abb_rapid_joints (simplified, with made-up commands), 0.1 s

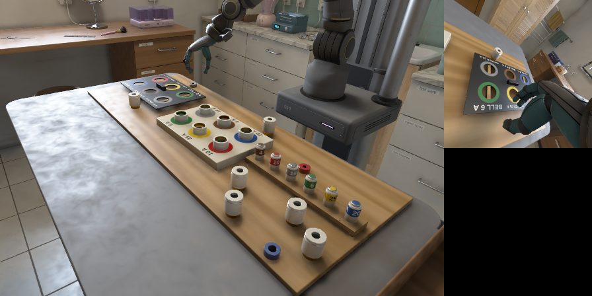R joints -8 7 -53 126 24 14 -20, 372 -279 95, 0 0 -100, 72 -69 0, 36, tips 13 15 104, 20 63 105, 5 64 105. Torso joints 499. Base. Camera 948 553 408, -55 -66 -52, -78 62 4
MoveAbsJ [-8.2,7.3,-53.5,125.8,23.8,13.9,-20.5], v10, fine, tool0;
g_MoveTo 35.6;
Set_thumb [12.8,15.2,104.5];
Set_index [20.3,63.3,105.3];
Set_middle [5.5,63.7,105.0];
Set_torso [499.0];
Set_base [0.0,0.0,0.0];

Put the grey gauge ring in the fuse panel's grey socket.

MoveAbsJ [6.9,16.8,-47.4,119.9,41.1,14.5,-32.0], v800, fine, tool0;
g_MoveTo 36.0;
Set_thumb [13.0,15.5,104.5];
Set_index [20.3,63.4,105.3];
Set_middle [5.5,62.8,105.0];
Set_base [-0.1,0.0,0.0];
